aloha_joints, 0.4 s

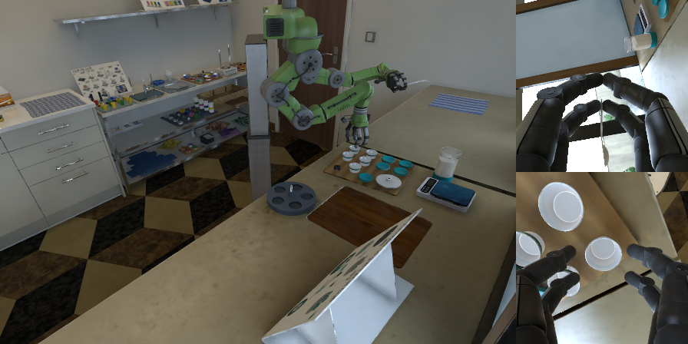R joints -16 -50 81 81 122 145 33, 357 -119 71, 0 0 -100, -26 97 0, 56, tips 19 -36 147, 18 36 146, -18 36 146, -18 -36 147. L joints 16 23 40 35 -137 128 39, 618 97 271, 7 -100 -4, 21 6 -98, 0, tips 18 7 146, 18 -6 146, -18 -7 146, -18 7 146. Torso joints 773. Base. Camera -72 -1450 759, -4 84 -54, 100 2 -5
[0.280, 0.404, 0.696, 0.602, -2.386, 2.233, 0.679, 0.00, 0.018, 0.007, 0.146, 0.018, -0.006, 0.146, -0.018, -0.007, 0.146, -0.018, 0.007, 0.146, -0.275, -0.870, 1.409, 1.407, 2.128, 2.538, 0.568, 0.45, 0.019, -0.036, 0.147, 0.018, 0.036, 0.146, -0.018, 0.036, 0.146, -0.018, -0.036, 0.147, 0.773, 0.000, 0.000, 0.000]

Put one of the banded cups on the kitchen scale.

[0.281, 0.403, 0.696, 0.603, -2.386, 2.233, 0.679, 0.00, 0.018, 0.006, 0.145, 0.018, -0.003, 0.144, -0.018, -0.003, 0.144, -0.018, 0.003, 0.145, -0.284, -0.797, 1.249, 1.441, 2.214, 2.426, 0.662, 0.45, 0.019, -0.037, 0.147, 0.018, 0.036, 0.146, -0.018, 0.036, 0.147, -0.018, -0.037, 0.147, 0.773, 0.000, 0.000, 0.000]
